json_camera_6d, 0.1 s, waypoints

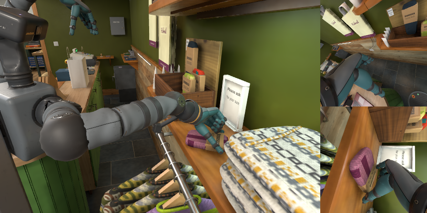R 190 104 593, 68 73 6, 32 -37 87, 70, tips 16 -12 123, 15 104 124, 6 43 74, -10 40 66, -22 39 59. L -308 -305 770, 1 92 38, -52 33 -79, 96, tips 15 12 123, 21 -106 124, 4 -106 125, -13 -107 122, -28 -104 102. Camera 348, -1 -92 -38
{"right": {"position": [0.190, 0.104, 0.593], "rotation": [-0.658, 0.576, 0.485, 0.317, -0.372, 0.873], "gripper": 0.070, "thumb": [0.016, -0.012, 0.123], "index": [0.015, 0.104, 0.124], "middle": [0.006, 0.043, 0.074], "ring": [-0.010, 0.040, 0.066], "little": [-0.022, 0.039, 0.059]}, "left": {"position": [-0.308, -0.305, 0.770], "rotation": [0.855, 0.191, -0.483, -0.519, 0.331, -0.788], "gripper": 0.096, "thumb": [0.015, 0.012, 0.123], "index": [0.021, -0.106, 0.124], "middle": [0.004, -0.106, 0.125], "ring": [-0.013, -0.107, 0.122], "little": [-0.028, -0.104, 0.102]}}

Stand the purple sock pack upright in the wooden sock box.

{"right": {"position": [0.190, 0.104, 0.593], "rotation": [-0.666, 0.578, 0.471, 0.304, -0.366, 0.880], "gripper": 0.072, "thumb": [0.016, -0.012, 0.123], "index": [0.015, 0.107, 0.123], "middle": [0.006, 0.044, 0.074], "ring": [-0.010, 0.040, 0.066], "little": [-0.021, 0.039, 0.059]}, "left": {"position": [-0.308, -0.305, 0.769], "rotation": [0.854, 0.191, -0.483, -0.519, 0.332, -0.787], "gripper": 0.096, "thumb": [0.015, 0.012, 0.123], "index": [0.021, -0.106, 0.124], "middle": [0.004, -0.106, 0.125], "ring": [-0.013, -0.107, 0.122], "little": [-0.028, -0.104, 0.102]}}
